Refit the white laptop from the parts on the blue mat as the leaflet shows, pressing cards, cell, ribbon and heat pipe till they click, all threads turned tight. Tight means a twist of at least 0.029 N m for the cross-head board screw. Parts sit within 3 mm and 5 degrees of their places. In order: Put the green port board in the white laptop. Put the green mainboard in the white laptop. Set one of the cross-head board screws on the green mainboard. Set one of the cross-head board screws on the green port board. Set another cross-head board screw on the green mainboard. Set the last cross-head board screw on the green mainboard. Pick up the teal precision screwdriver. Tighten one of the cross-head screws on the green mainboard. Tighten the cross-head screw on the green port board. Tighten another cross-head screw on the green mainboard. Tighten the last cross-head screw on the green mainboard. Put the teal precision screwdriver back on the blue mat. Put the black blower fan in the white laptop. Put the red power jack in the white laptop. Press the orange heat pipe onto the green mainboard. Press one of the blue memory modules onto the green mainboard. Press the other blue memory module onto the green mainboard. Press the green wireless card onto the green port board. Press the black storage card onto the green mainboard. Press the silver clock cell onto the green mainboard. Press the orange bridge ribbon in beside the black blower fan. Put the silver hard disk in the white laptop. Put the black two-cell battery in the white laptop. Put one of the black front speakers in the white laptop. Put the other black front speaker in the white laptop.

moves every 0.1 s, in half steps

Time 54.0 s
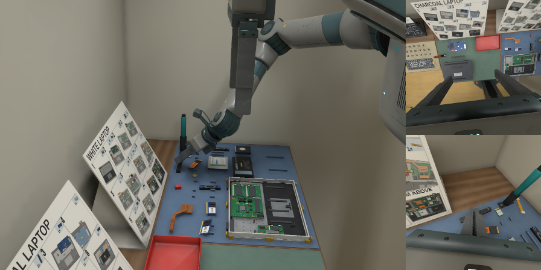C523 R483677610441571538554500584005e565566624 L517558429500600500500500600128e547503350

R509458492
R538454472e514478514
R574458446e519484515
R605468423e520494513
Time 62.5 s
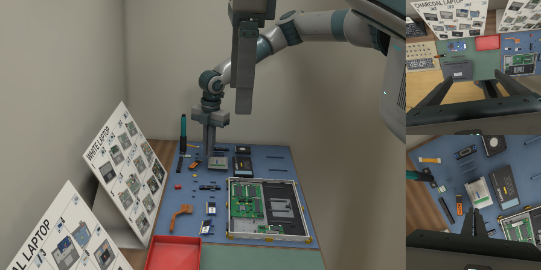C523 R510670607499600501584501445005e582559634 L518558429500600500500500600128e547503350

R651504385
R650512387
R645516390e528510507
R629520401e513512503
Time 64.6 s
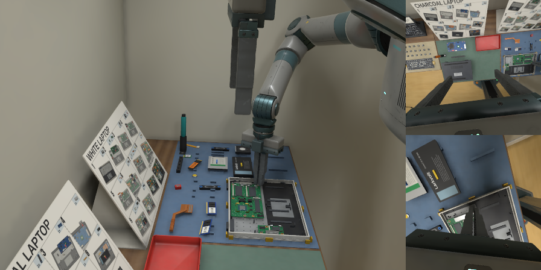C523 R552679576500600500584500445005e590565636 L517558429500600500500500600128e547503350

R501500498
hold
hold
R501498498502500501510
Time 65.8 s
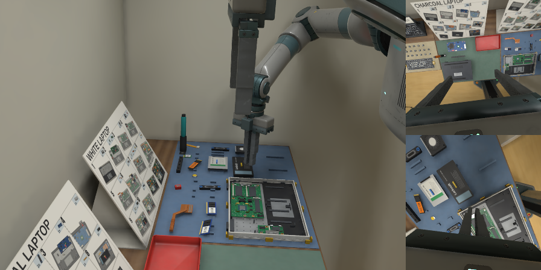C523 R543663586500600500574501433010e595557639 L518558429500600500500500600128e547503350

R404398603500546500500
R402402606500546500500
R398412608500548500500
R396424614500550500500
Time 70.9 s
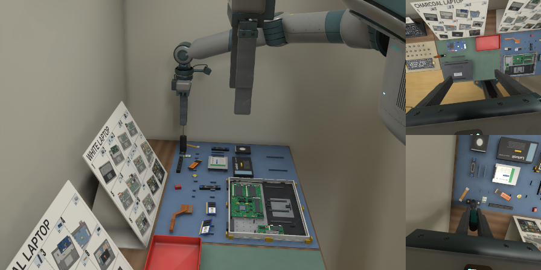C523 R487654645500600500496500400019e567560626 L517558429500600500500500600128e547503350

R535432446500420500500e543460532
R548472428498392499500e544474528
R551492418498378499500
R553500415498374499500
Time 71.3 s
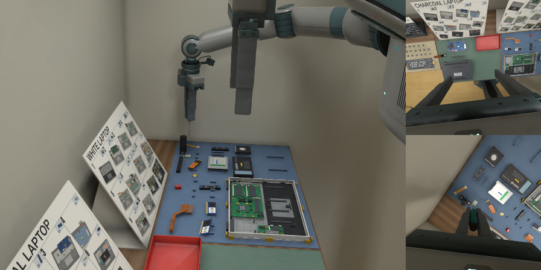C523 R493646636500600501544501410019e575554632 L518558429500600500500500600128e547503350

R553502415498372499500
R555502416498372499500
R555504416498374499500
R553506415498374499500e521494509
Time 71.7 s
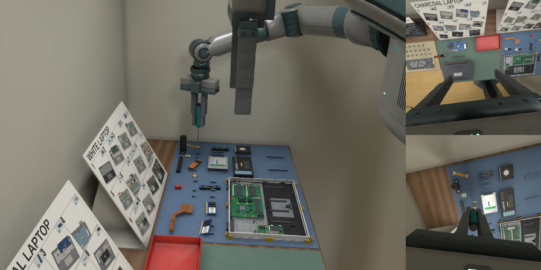C523 R502647621500600500595500469019e582553635 L517558429500600500500500600128e547503350

R553508415500374500500
R552510416500372500500
R552512416500372500500
R555514416500372497500
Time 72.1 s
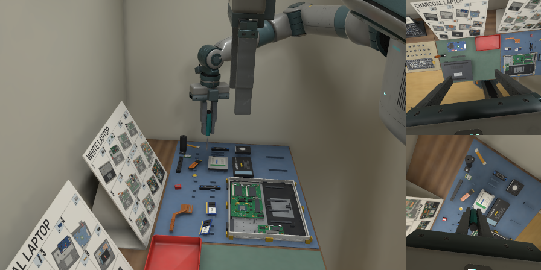C523 R510649608499600501592500539019e586553637 L517558429500600500500500600128e547503350

R555516416500372497500
R555520416498372499500e498504499
R552522416498372499500e493506497
R552522416498374499500e488504496
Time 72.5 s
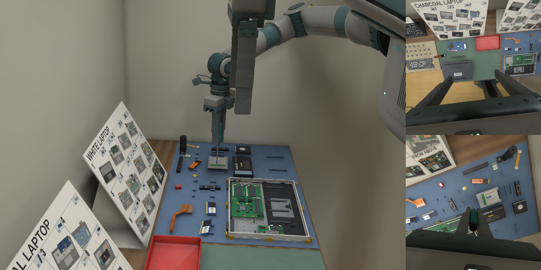C523 R518652597500600501552499585019e586554637 L517558429500600500500500600128e547503350

R552524416498374499500
R552524419500376500500
R550522422500382500500
R544520430498396499500
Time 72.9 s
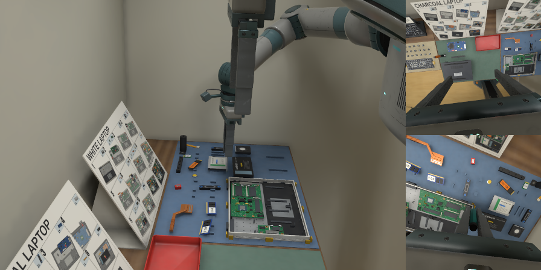C523 R527657583500600501478499598019e584555636 L517558429500600500500500600128e547503350

R536516442498412499500
R527514457498438499500
R520510472500458500500
R511506483
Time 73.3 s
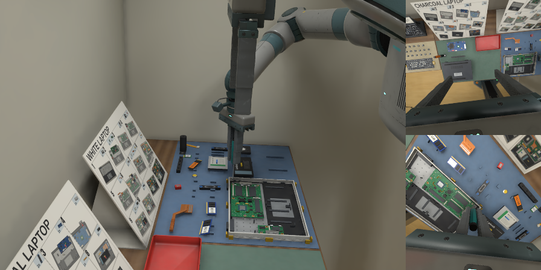C523 R530659576500600500447500585019e582557635 L517558429500600500500500600128e547503350

R506502492500490500500
hold
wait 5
R501500498
hold
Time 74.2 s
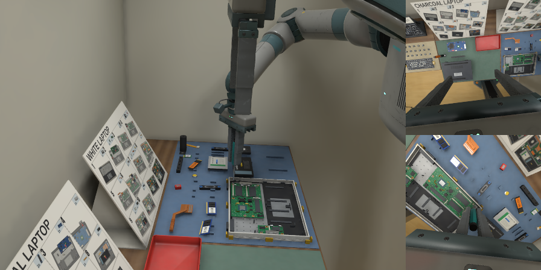C523 R531660575500600500444500583019e581558634 L517558429500600500500500600128e547503350

hold
hold
hold
R503502500500506500500
R504508498500508500500
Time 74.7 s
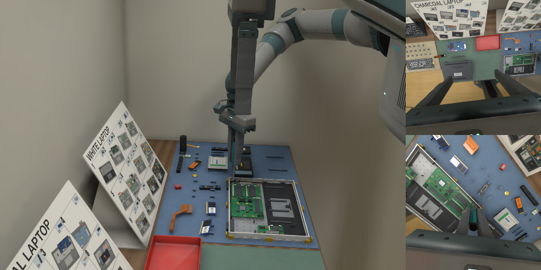C523 R531660575500600500444500583019e581558634 L517558429500600500500500600128e547503350

R503514497500504500500
R501516498
R501512498500516500500
R503506500500538500500
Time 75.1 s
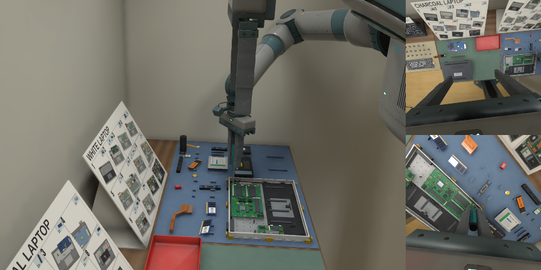C523 R531662575500600500447500585019e581559634 L518558429500600500500500600128e547503350

R503506500499558502500e497502497
R503506500499572502500
R503506500500596500500
R503506500500622500500
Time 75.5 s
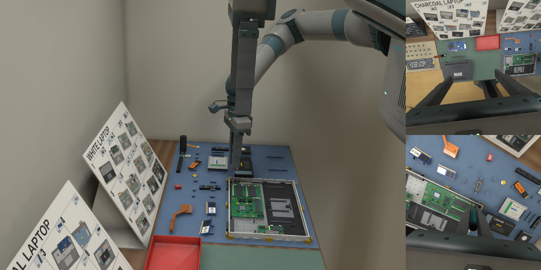C523 R531662575500600500481500598019e581559634 L518558428500600500500500600128e547503350

R503506500500640500500
R503506500499646502500
R503506500499614502500
R503504500499570502500
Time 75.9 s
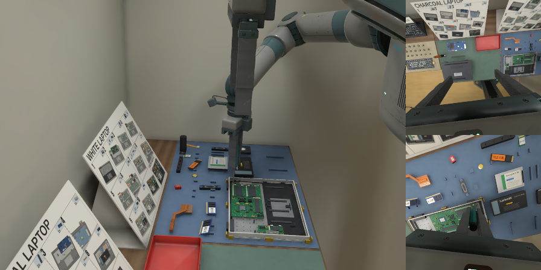C523 R531662575500600500553500585019e582561634 L517558429500600500500500600128e547503350

hold
hold
hold
hold
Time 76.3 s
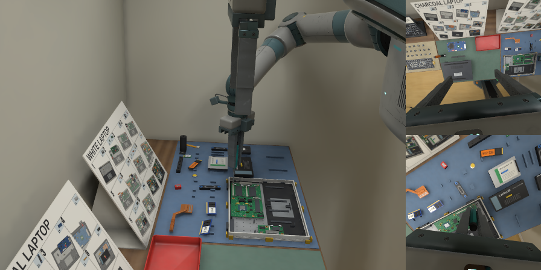C523 R531662575500600500564500577019e583561634 L518558428500600500500500600128e547503350

R501504498500548500500
R501504498500596500500e495508496
R503504500500634500500
R503504500499648502500
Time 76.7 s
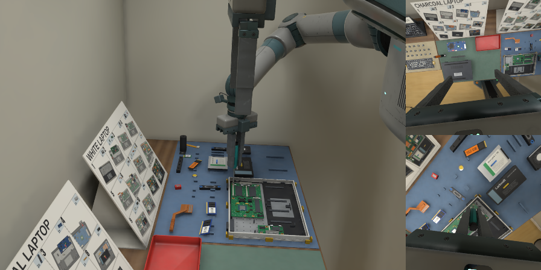C523 R531662575500600501588500547019e583562634 L518558429500600500500500600128e547503350

R503504500499652502500
R503504500499654502500e503514497
R501504498500654500500
R501504498500656500500
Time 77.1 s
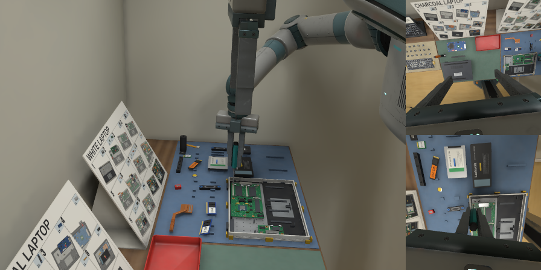C523 R531663576500600500594500466019e584564634 L518558428500600500500500600128e547503350

R501504498500656500500
R501504498499656502500e504512498
R501504498499654502500
R501504498499654502500
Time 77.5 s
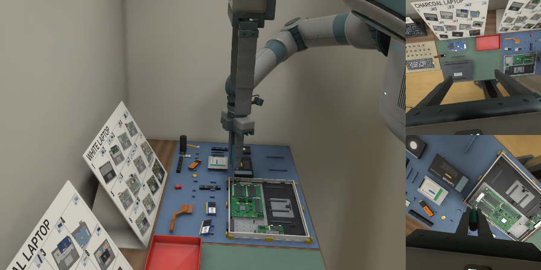C523 R531663575500600501536500407019e585566634 L518558429500600500500500600128e547503350

R501504498499656502500
R501504498499656502500e503512497
R501504498499656502500
R501504498499654502500
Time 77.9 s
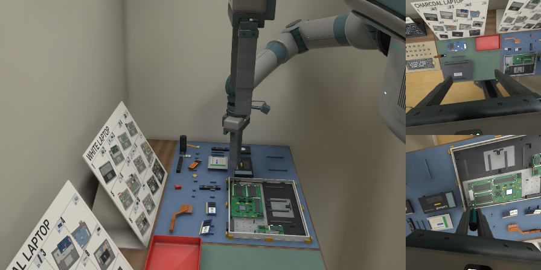C523 R531663575500600500453500412019e586567634 L518558429500600500500500600128e547503350

R501502498500648500500
R501496498500628500500
R501490498500586500500
R501490498499506502500
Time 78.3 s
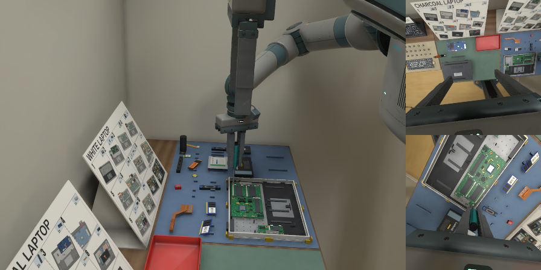C523 R531662575500600500406501465019e587569634 L517558429500600500500500600128e547503350

R503490500499430502500e494488501
R503494500499378502500e493484502
R503496500500356500500
R501498498500350500500
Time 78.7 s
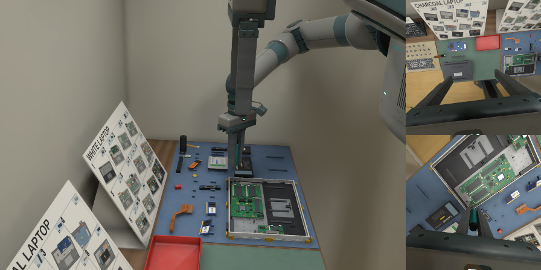C523 R531661575500600500434500425019e587567634 L518558429500600500500500600128e547503350

R501498498500348500500
R501498498502348501500
R503498500502348501500e488488498
R503498500502348501500
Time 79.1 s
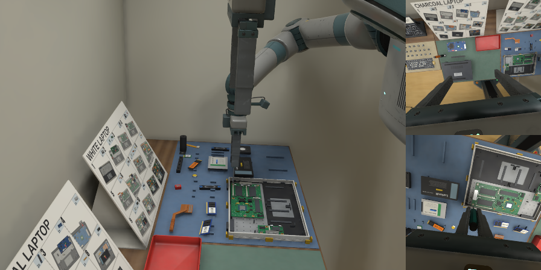C523 R531662575500600500501500400019e586566634 L517558429500600500500500600128e547503350

R501496498500348500500
R501498498500348500500
R501498498500348500500
R501498498502348501500
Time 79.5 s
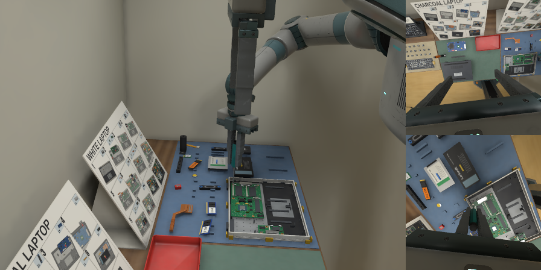C523 R531662575500600500582500443019e585564634 L517558429500600500500500600128e547503350

R501498498502348501500e488488498
R501498498502346501500
R501498498500346500500
R501498498500348500500
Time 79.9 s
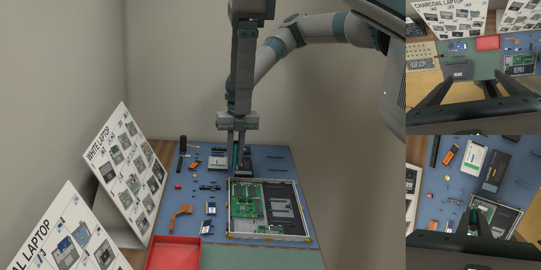C523 R531662575500600500597500524019e584562634 L517558429500600500500500600128e547503350

R501498498500348500500
R503498500500348500500
R503498500500348500500e490486500
R501496498500348500500
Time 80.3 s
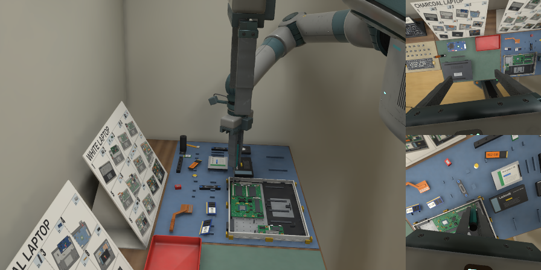C523 R531662575500600500547500588019e583561634 L517558429500600500500500600128e547503350

R501496498500346500500
R501498498500352500500
R501506498500372500500
R501510498500404500500
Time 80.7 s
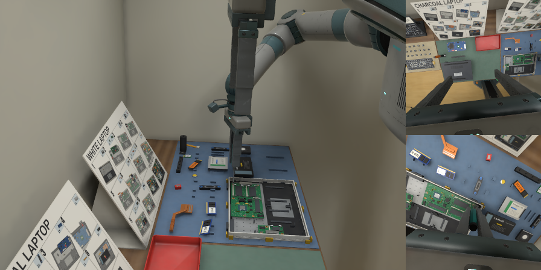C523 R531662575500600500468500595019e582559634 L517558429500600500500500600128e547503350

R501510498500460500500
R503506500500514500500
R503504500500550500500
R503504500499572502500
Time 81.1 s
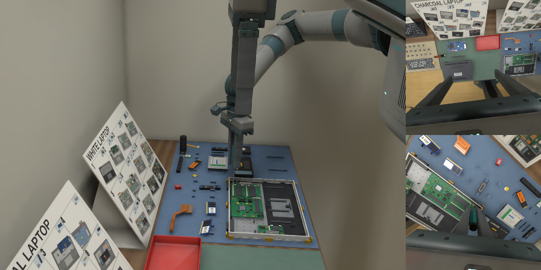C523 R531663575500600500456500590019e581560634 L518558428500600500500500600128e547503350

R503504500500600500500e498506499
R503504500500626500500
R503504500500644500500
R503504500500652500500
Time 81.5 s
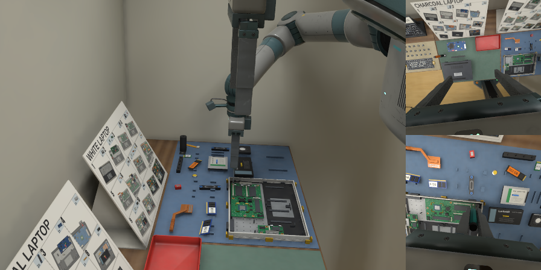C523 R531663575500600500509500600019e582561634 L518558429500600500500500600128e547503350

R503504500500656500500
R503504500500656500500
R504504498500656500500e500510497
R504504498502656501500
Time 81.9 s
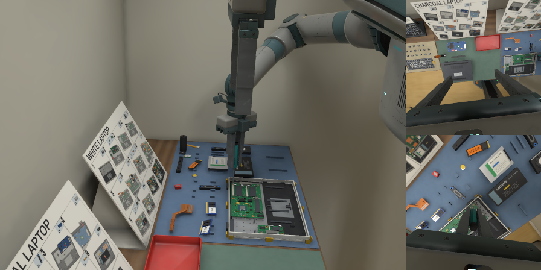C523 R531663576500600500586500551019e583563634 L518558429500600500500500600128e547503350

R504504498500658500500
R501504498500658500500
R501504498499658502500
R501504498499656502500
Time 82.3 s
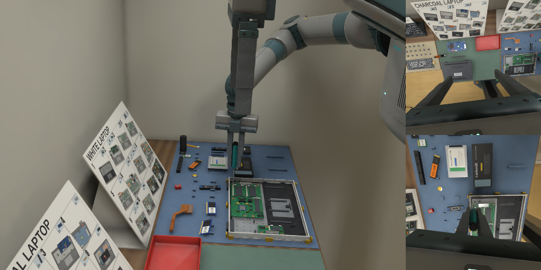C523 R531663576500600500595500468019e584564634 L517558429500600500500500600128e547503350

R503504497499656502500
R501504498499656502500e504512498
R501504498500658500500
R501504498500658500500
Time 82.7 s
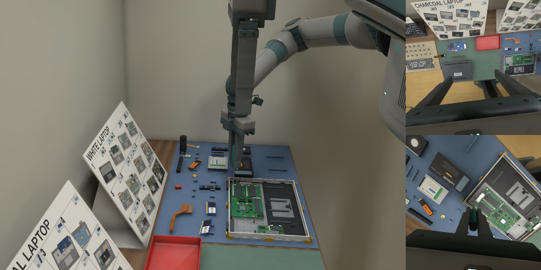C523 R531663575500600500538500408019e585566634 L518558429500600500500500600128e547503350

R501504498500658500500
R501504498499658502500
R501504498499656502500e504512498
R501504498499656502500
